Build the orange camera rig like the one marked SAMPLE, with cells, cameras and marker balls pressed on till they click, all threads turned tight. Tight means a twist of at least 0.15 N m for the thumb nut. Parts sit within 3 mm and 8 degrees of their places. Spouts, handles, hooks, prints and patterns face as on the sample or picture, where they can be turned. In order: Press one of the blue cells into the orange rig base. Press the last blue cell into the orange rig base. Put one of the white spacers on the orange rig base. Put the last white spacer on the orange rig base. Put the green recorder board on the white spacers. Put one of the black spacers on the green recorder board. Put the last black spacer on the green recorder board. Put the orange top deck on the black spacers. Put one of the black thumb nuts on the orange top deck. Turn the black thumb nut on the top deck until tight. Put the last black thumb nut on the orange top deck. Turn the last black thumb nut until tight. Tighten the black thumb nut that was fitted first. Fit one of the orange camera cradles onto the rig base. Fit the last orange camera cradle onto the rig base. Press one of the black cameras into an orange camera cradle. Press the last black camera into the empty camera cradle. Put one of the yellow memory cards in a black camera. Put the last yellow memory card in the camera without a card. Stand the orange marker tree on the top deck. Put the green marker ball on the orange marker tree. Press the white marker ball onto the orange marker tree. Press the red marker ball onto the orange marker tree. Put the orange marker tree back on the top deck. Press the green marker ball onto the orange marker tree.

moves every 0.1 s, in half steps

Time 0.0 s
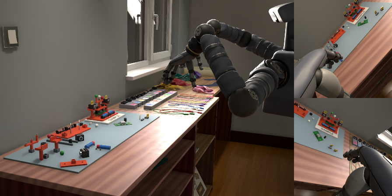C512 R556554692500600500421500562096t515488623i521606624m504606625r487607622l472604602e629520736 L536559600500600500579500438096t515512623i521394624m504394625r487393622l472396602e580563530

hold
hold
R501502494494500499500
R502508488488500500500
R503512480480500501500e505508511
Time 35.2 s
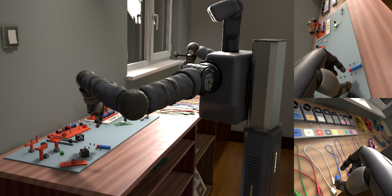C512 R560586794508600504473499596013t515527624i515566626m507544574r490540566l478539560e635565743 L454603602502600501488501401013t515473624i515434625m506457575r490460567l478461560e492562514

L513530538500508500500e486572532
L514526546500510500500
L514518550500510502500
L512512548500510502500
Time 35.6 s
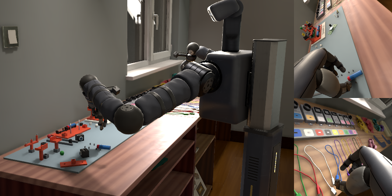C512 R560586794508600504473499596013t515527624i515566626m507544574r490540566l478539560e635564742 L457608611502600500480500402013t515473624i515434625m506457575r490460567l478461560e489576522

L511508542500510502500
L510504534500508502500
L507500523500504502500
L504500513500502502500
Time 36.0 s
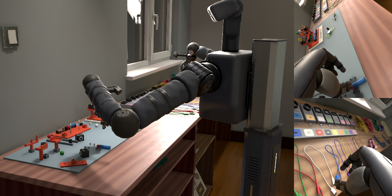C512 R560586794508600504473499596013t515527624i515566626m507544574r490540566l478539560e635564742 L458609618500600500476500403013t515473624i515434625m506457575r490460567l478461560e485581529

hold
hold
L500514500
L500532500
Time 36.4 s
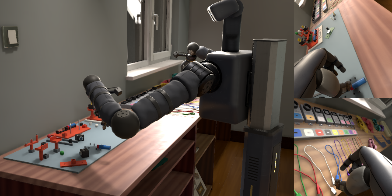C512 R560586794508600504473499596013t515527624i515566626m507544574r490540566l478539560e635564742 L459611618500600500476500403013t515473624i515434625m506457575r490460567l478461560e485582529

L500556500
L500570500502500500500
L500572500
L498562498
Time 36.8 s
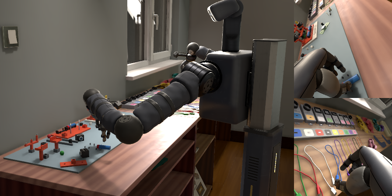C512 R560586794508600504473499596013t515527624i515566626m507544574r490540566l478539560e635564742 L458625618500600500476500403013t515473624i515434625m506457575r490460567l478461560e488586528

L500536500
hold
L500500500
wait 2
L500502498
